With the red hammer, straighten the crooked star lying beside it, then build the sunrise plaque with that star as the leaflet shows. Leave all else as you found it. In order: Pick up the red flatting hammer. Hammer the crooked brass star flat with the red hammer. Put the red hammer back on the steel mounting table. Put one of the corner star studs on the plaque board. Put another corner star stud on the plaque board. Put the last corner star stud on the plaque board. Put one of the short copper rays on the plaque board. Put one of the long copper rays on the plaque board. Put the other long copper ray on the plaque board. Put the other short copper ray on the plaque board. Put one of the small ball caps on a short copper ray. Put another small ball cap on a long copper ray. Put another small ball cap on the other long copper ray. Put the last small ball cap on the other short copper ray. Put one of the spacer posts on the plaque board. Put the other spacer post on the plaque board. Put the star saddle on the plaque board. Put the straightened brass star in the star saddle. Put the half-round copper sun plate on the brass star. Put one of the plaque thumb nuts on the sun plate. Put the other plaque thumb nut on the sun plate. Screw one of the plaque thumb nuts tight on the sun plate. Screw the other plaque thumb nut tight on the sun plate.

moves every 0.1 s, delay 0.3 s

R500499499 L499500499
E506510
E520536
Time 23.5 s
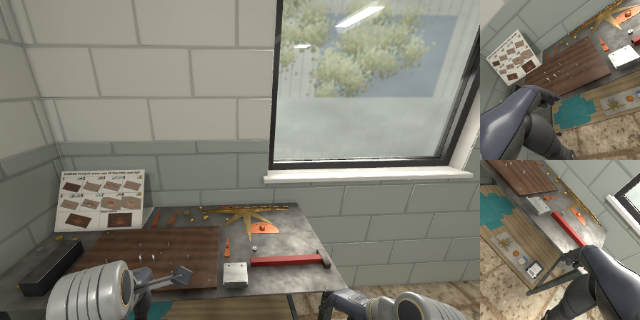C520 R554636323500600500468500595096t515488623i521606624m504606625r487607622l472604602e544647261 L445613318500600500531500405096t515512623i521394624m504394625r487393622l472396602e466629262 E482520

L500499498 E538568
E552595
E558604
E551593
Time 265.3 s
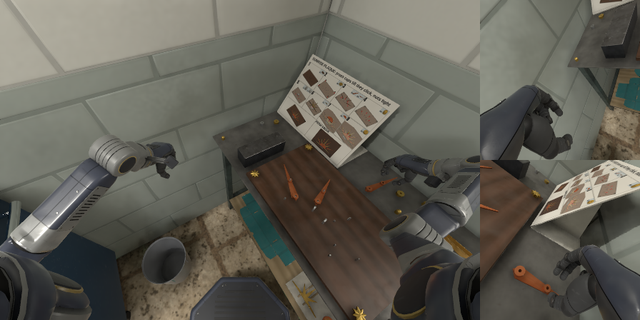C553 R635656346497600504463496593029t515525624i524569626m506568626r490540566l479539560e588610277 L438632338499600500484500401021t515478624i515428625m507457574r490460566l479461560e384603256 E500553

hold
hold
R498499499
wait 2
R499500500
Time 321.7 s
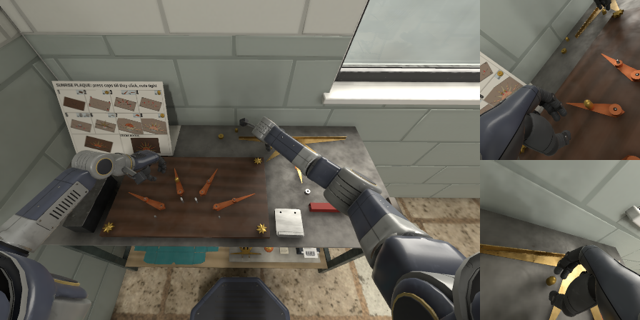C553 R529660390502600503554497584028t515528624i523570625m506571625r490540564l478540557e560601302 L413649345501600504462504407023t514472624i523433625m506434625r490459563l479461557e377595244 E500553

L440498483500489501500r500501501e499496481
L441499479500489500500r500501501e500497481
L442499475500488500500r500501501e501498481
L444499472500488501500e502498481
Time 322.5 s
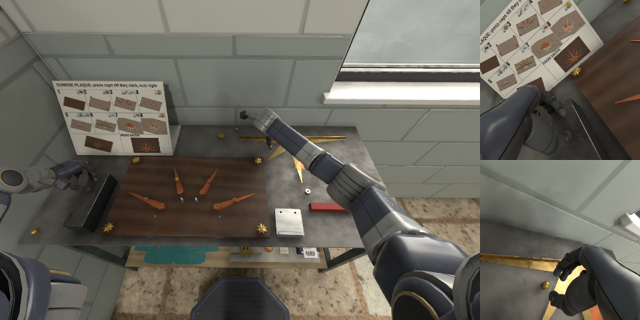C553 R529655391502600503554497584024t515528624i523567625m506566625r490540566l478539559e561600302 L360647330500600504497504400023t515472624i523433625m506434625r490460566l479461560e378592226 E500553

L456512459500490500500e506504487
L460513460500491501500e506504489
R501499499 L466512464500492501500e505503493
L475509473500494501500
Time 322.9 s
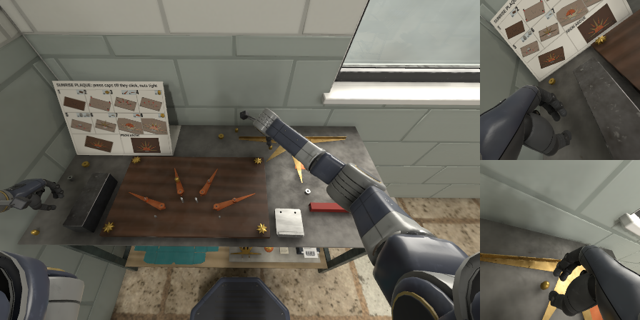C553 R529655391502600503554497584024t515528624i523567625m506566625r490540566l478539559e561600302 L338650313500600503513503401023t515472624i523433625m506434625r490460566l479461560e380593219 E500553

L483505481500495500500
L493502490
L499500497
hold
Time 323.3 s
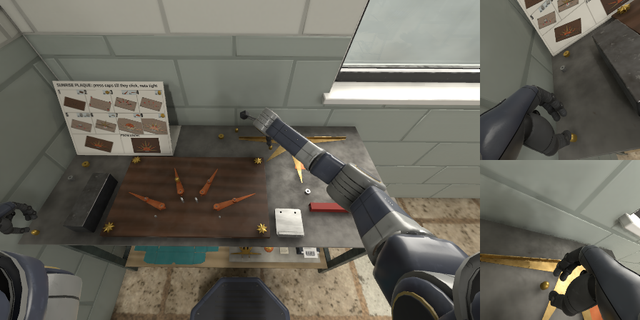C553 R529655391502600503554497584024t515528624i523567625m506566625r490540566l478539559e561600303 L325656300499600503523504403023t515472624i523433625m506434625r490460566l479461560e382595217 E500553

hold
R502506501 L501505499
R502513503501501500500 L502512499500500501500
R502518503 L502517499
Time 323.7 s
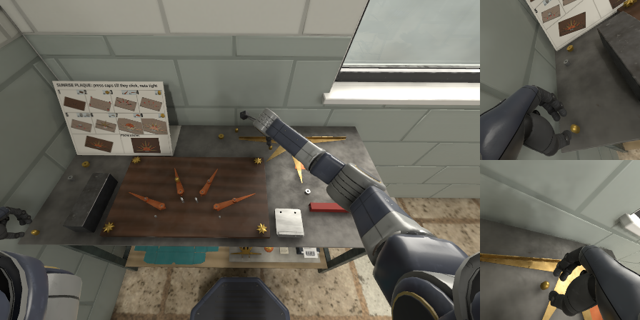C553 R529655391502600503554497584024t515528624i523567625m506566625r490540566l478539559e561600302 L323656298499600503525503403023t515472624i523433625m506434625r490460566l479461560e382595217 E500553

R502520502t500502500i500497500m500497500 L502519499t500498500i501503500m500503500
R501518501t501503500i500499500m500498500r500500499 L502516499t500497500i500501500m500502500
R501514500t500501500i500498500m500498500r500501500 L501511499t500499500i500502500m500502500
R501507499t501504499i500498500m500498499r500500499 L501506499t500495499i500503499m500503499r500500499
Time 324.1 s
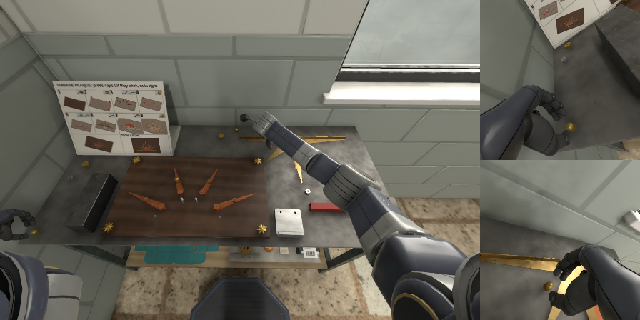C553 R529661392502600503554496584024t515528624i523566625m506566625r490540566l478539559e558601302 L324662298499600503525503403023t515472624i523434625m506434625r490460566l479461560e384598218 E500553

Rt501511497i500495499m500494498r500500497l501500498 Lt500500501i500501500m500501500r499500500
Rt500501500i500499500m500499500r500499500l501500500 Lt500495499i500502500m500503499r500500499l500500499
Rt500505499i500498499m500497499r500500499l501500498 Lt500490497i499504499m500505498r500500497l501500497
Rt501510497i499495498m499495498r500500497l500500498 Lt501484495i499508498m500508497
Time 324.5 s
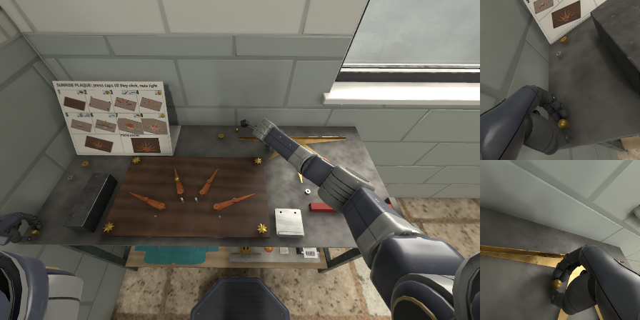C553 R529667393502600503554496584017t515531623i523563625m506563625r490540566l478539559e556601302 L324666298498600503525504403017t516469624i524437625m506437625r490460566l479461560e384600220 E500553

Rt502515495i499492498m499492497r500500497 Lt501486495i499508497m500507497r500500497l501499497
Rr500500497l501500498 L501499499t501487496r500500497l501500497
Ri499492498r500500497l501501498 Li499508498m500507498l500500498
Rt501513496m500494498l501501498 Lr500500497l500500498
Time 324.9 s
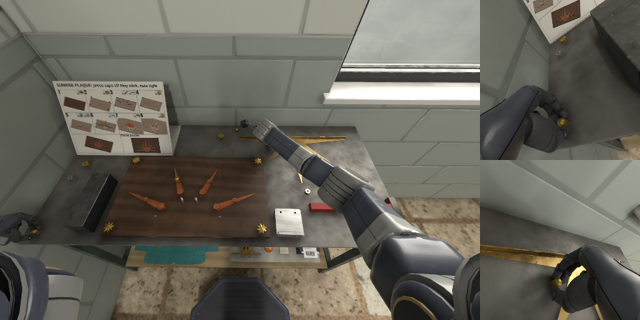C553 R529667393502600503554496584009t516537622i523561624m506559624r490540563l479539557e556601302 L324667298499600503525503403008t515463622i523439625m506441624r490460563l479461557e384600220 E500553

Ri499491497r500500497l500500498 Lt501487496r500499497l500500498
Rm500494498r500501497l500500498 Lt502486495i498509497m499507497l500499498
Rt500514495m500493497l500500498
Lr500499498l500499499
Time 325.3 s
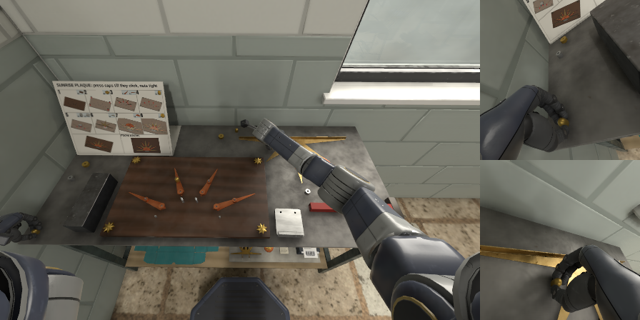C553 R529667393502600503554496584007t516537623i524561625m506558624r490540560l479540554e556601302 L324667298498600503525504403007t515463623i524440625m507441624r490460560l479461554e384600220 E500553

Ri498491497r499501499l500501499
R501498499 L501497499
R501488498 L501488500r499499499l500499499
R499477495500499500500r500502499l500501499 L503476502
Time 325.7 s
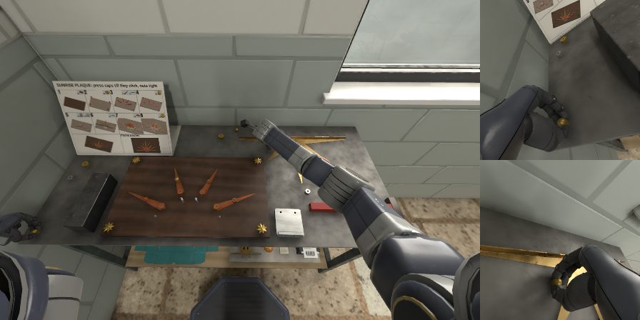C553 R529666393502600503554496584007t516537623i524560625m506558624r490541557l479540552e556601302 L324667298498600503525504403007t516463623i523439625m506442624r490459557l478460552e384600220 E500553

R491468483500496500500e518501496 L514465512500498500500e502501495
R483465468500494500500e522505492 L525459523500496500500e505508500
R477468457500493500500e519509489 L531458531501495500500
R473473452500492500500e513511488 L534460533500495500500
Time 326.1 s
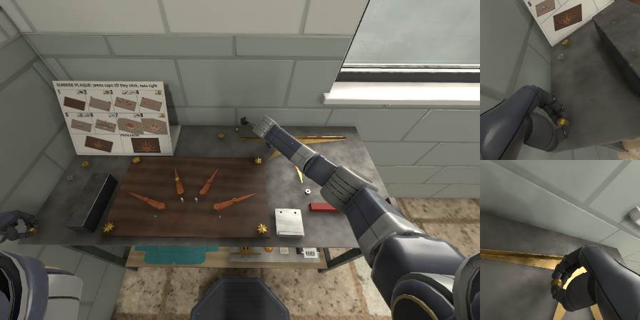C553 R529660391502600503553496585007t515537623i524560625m506558624r490542556l478542551e561601301 L325660299498600503525503403007t516463623i523439625m506442624r490458556l478459551e385599217 E500553

R470483448499490500500e507513487 L538464534500495500500
R469492446499490500500e503514486 L542470534500495500500
R469498445499490500500e500514486 L548479533500494499500
R469501445499490500500e497513487 L554487530500493499500
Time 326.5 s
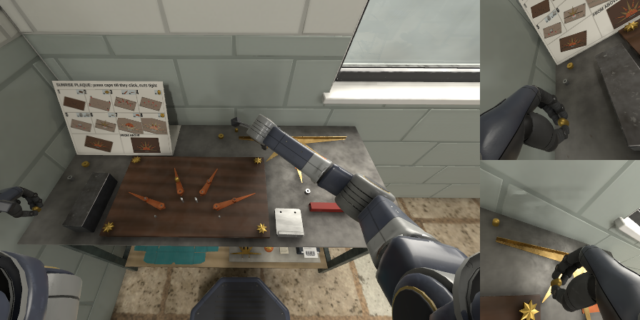C553 R518646373501600505543495590007t515537623i524560624m506558624r490543556l478542551e567606296 L338642313498600503532503405007t516463623i523439625m506442624r490458556l478459551e383597219 E500553

R469503445499490500500e494513489 L558493525501493500500
R469506446499490500500e492513490 L560497519501493500500
R472509450499491500500e491512490 L562500512500492500500
R476510457500492500500e491510491 L562504506500492500500
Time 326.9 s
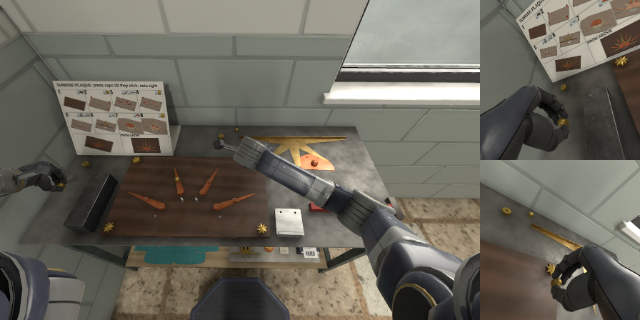C553 R504646349501600505529495596007t515537623i524560624m506558624r490543556l478542551e567612290 L360635327498600503540503409007t516463623i523439625m506442624r490458556l478459551e381598225 E500553

R482509467500494500500e493507493 L560512499500492500500
R488507478499496500500 L557521492500493499500e524529509
R494503488 L550527488500493499500e528530501
R499501496500499500500 L541529487500494500500e525523497
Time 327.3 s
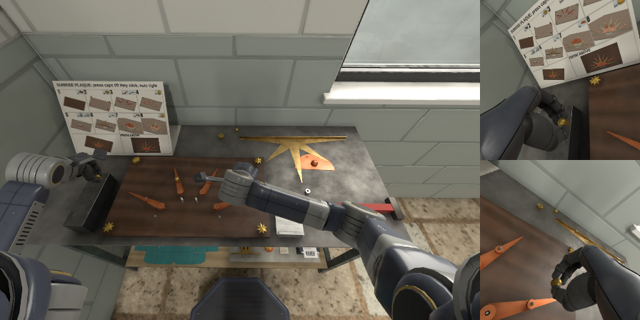C553 R492649329501600505516495599007t515537623i524560624m506558624r490543556l478542551e563617286 L386636332497600503551504414007t516463623i523439625m506442624r490458556l478459551e385606233 E500553

L530523489500496501500t500486495r500499500e518515497
L520516492500498500500
R501499499 L510508496
L503502498
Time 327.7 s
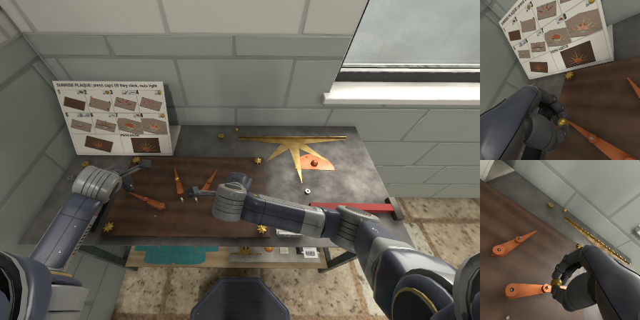C553 R490651325501600504514496599007t515537623i524560624m506558624r490543556l478542551e562617285 L406648327498600503559504419007t516463623i523439625m506442624r490458556l478459551e396616232 E500553

hold
hold
R502504500495500505500 L502503498
R504508501490500510500 L504507497500499500500
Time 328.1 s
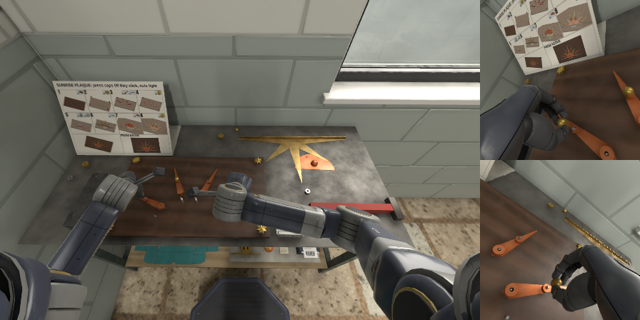C553 R490651325501600504514496599007t515537623i524560624m506558624r490543556l478542551e562617285 L410651326498600503560504420007t515463623i523440625m506442624r490457556l478459551e397617232 E500553

R504508501493500508500 L504508498
R502505500 L502506499
R500504499 L500504499
R500503499 L500502499
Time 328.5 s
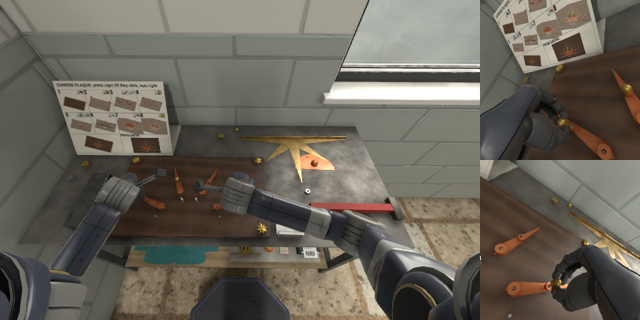C553 R490654326491599495514506599007t515537623i524560625m506558624r490543556l478542551e566619282 L411653326498600503560504420007t515463623i523440625m506442624r490457556l478459551e398618231 E500553

R500503499 L501502499
R501503499 L501503499t502489496i499507497m500505498
R501503499 L501503499t502492498i499506498m500503499
R501503499 L501502499
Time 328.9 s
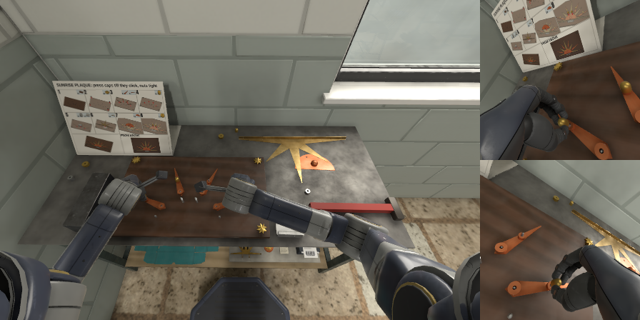C553 R490655326491599495514506599007t515537623i524560624m506558624r490543556l478542551e566620281 L411655326498600503560504420007t515463623i523440625m506442624r490457556l478459551e399618230 E500553

R501503499 L500502499t501492497
R501502499 L500502499t501490496i499507498m500505498
hold
L501500499
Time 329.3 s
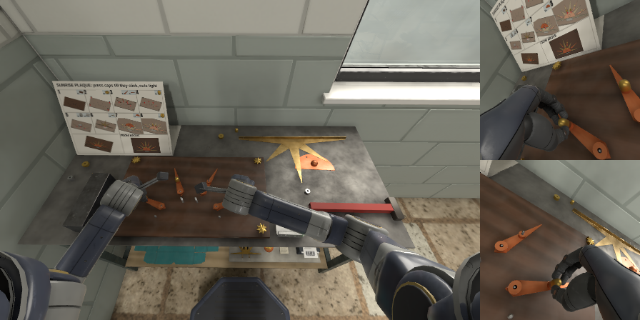C553 R490657325491599495514506599007t515537623i524560624m506558624r490543556l478542551e566620280 L411657326498600503560504420008t515464623i523439625m506441624r490457556l478459551e399618230 E500553

Lt501489497i499508498
hold
R501500500t502518493i498489496m500491496 Lt502486495i498509497m500506497
R501502500t503524490i497486495m500488495 L502502499500501501500t503480492i498511495m500509496e495497502
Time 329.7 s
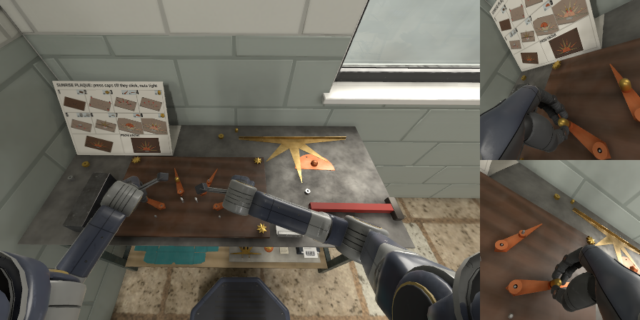C553 R490657325491599495514506599007t515537623i524560624m506558624r490543556l478542551e566620280 L411657326498600503560504420007t515463623i524440625m506442624r490457556l478459551e399618230 E500553

R501505499500499500500t503525489i497486495 L502504499t503479491i498512495m500510496e491494503
R501506499i497485494 L502506499500501500500t503478491i498514495m500511496e491493503
R501506499t503526488 L502506499t503476489i497516494m499513494e493494502
R501507499 L502505500e496497502
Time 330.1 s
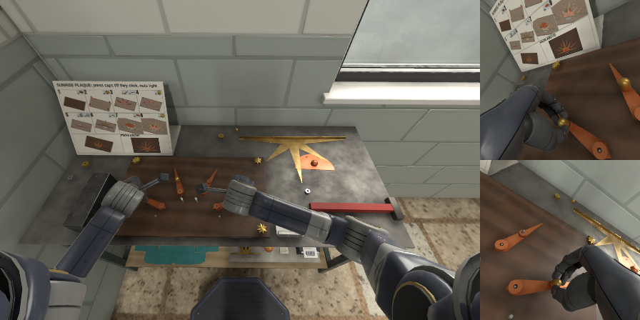C553 R490658326491599495513506599006t515537623i523559625m506557624r490543556l478542551e566620280 L411658326497600503560504420006t515462623i524440625m506442624r490457556l478459551e397617231 E500553

R501509499 L502505500t503475489i496516494m500513494
L501504500
hold
Lt503478489i495518492m499510495
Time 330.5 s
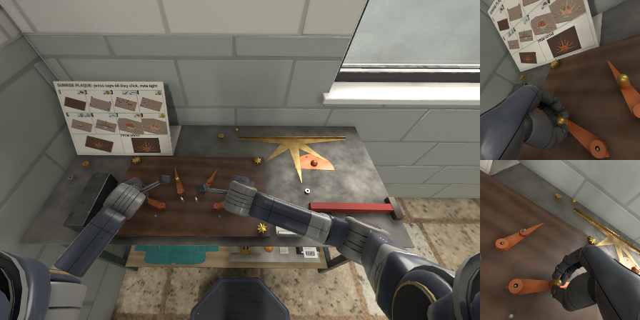C553 R490659326491599496513506599006t516537623i523559625m506557624r490543556l478542551e566621280 L411660326497600503559505420002t515460622i525441625m505445623r490457556l478459551e395615232 E500553

hold
hold
Ri498487495m499488494
R500500500500500500500 L500500500500500500500
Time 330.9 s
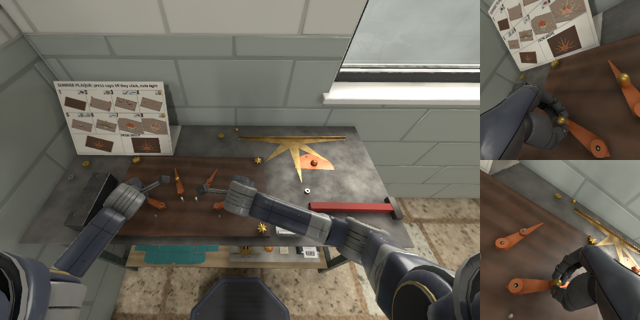C553 R490659326491599495513506599006t516537623i523559625m506557624r490543556l478542551e566621280 L411660326497600503559505420003t516460622i524440625m505445623r490457556l478459551e395615232 E500553

hold
R501501501
L501500500t503476489m501508496
R501500499 L501499499
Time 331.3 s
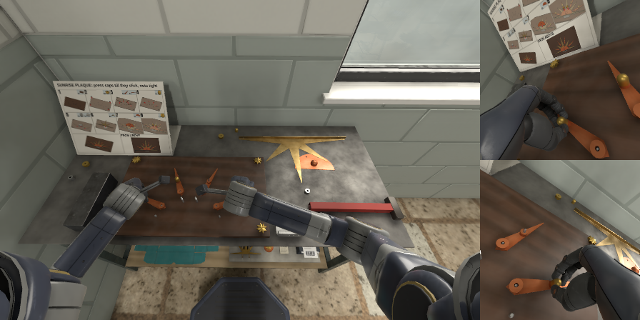C553 R490658326491599495512506599005t516537623i524559625m505556624r490543556l478542551e566621280 L411660326497600504559505419003t515461622i523440625m504446623r490457556l478459551e395615231 E500553

hold
hold
hold
R501499499 L501499499
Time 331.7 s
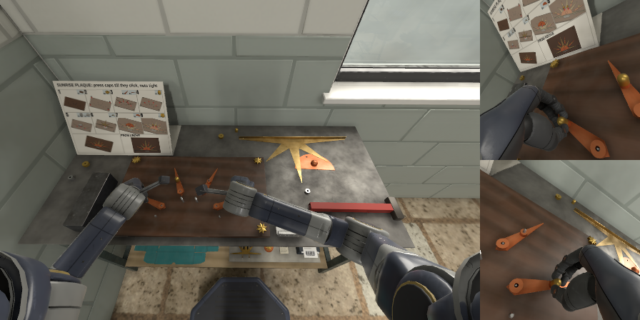C553 R490658326491600495512506599005t516538623i524559625m505556624r490543556l478542551e566621279 L411660326497600503559505420003t516460622i523439625m505446623r490457556l478459551e395615231 E500553

hold
Ri497485494
hold
Lt502477490i497520492
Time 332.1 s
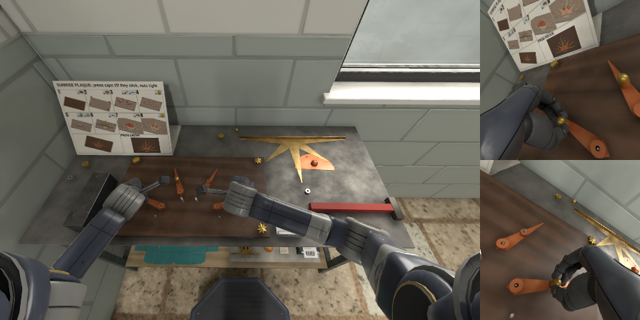C553 R490658325491599495512506599005t516538623i524560625m505556624r490543556l478542551e566621279 L411659325497600503559505420003t516460622i523439625m505446623r490457556l478459551e395615230 E500553

Rt501514495i498492497m500494497 Lt501487495i498511496m500504498
Rt500501500i500499500m500499500 Lt500499500i500501500m500501500
Rt500499500i500501500m500501500 Lt500501500i499498500m500499500
R501500499t500498500i500502500m500503500 Lt500502500i499497500m500497500
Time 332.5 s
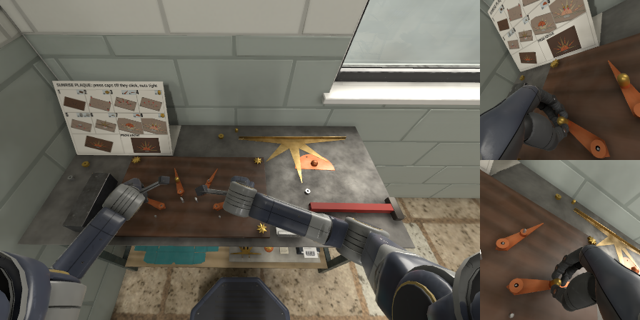C553 R490658325491599495513506599005t516538623i524560625m505556624r490543556l478542551e566621279 L411659325497600503559505420003t516461623i524439625m505446623r490457556l478459551e395615230 E500553

Rt500497500i500503500m500504500 Lt500503500i499497500m500496500
Rt500494500i500505500m500506500r500499502l500499501 Lt499506500i500496500m500492500r500501502l500501501
Rt500493501i500505500m501507501r500498504l500498504 Lt499507501i500495500m501490501r500503503l500501503
Ri500502500m501505501r500497505l501497504 Lt499506501i501497500m501491501r500502506
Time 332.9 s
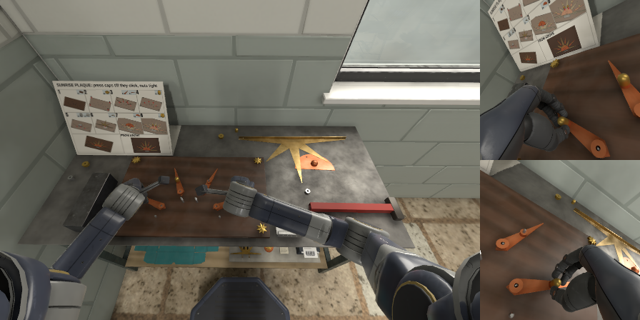C553 R490658325491599495513506599011t516535623i524562625m505559624r490543556l478542551e566621279 L411659325497600503559505420009t516464623i523435625m505443623r490457556l478459551e395615230 E500553

Rt499497501r500499506l501499505 Lt499504501i500501500m501496501r500500504l501501506
Lm501500501r500500503l501500503
Rr500500504l500500503 Li500502500r500500502l500500503
Lt500501500r500500502l500500502
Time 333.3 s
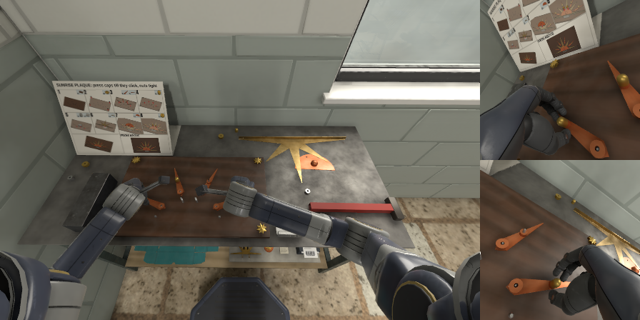C553 R490658325491599495513506599023t515528624i524566625m506566625r490540561l478539555e566621279 L411659325497600503559505420023t515471624i524432625m506433625r490459561l478460555e395615230 E500553

R501499500r500500502l500500502 L501497500r500500502
R501496500499500499500m501500500r500500501 L501492500499500500500r500500502
R501490500 L502485500r500500502
R501482500 L501478500500500500500l501501501
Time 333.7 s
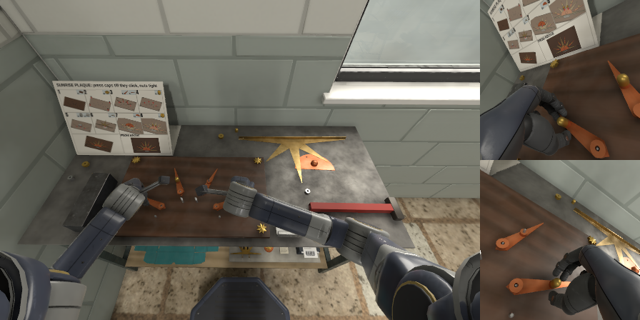C553 R490658325491599495513506599024t515527625i524566625m506566625r490540565l478539558e566621279 L411659325497600503559505420023t515472624i524434625m506434625r490459564l478460558e395615230 E500553

R501478499 L501476499
R501481499 L501480499
R500488499 L501487499
L500494499
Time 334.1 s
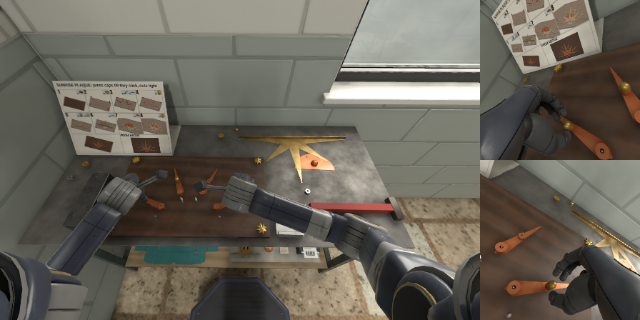C553 R491652325492600494513507599024t515527625i524566625m507566625r490540566l478539559e565619282 L411651326497600503559504420023t515472624i524434625m506434625r490459566l479461559e394615233 E500553

hold
hold
B500500497
B500498488
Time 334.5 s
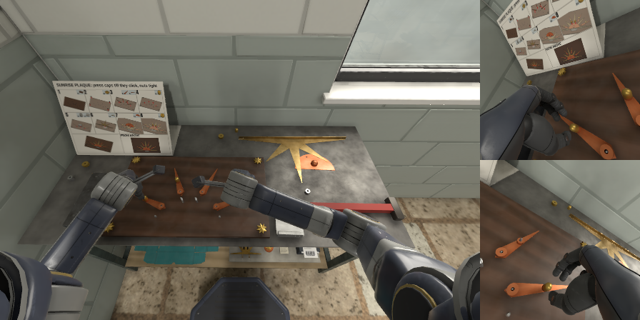C553 R490649325492600494513507599024t515527625i524566625m507566625r490540566l478539559e565618283 L411648326497600503559504420023t515472624i524434625m506434625r490459566l479461560e393614234 E500553

B501496474
B501494461
R503500500 B501493449
B501491439
B501490432
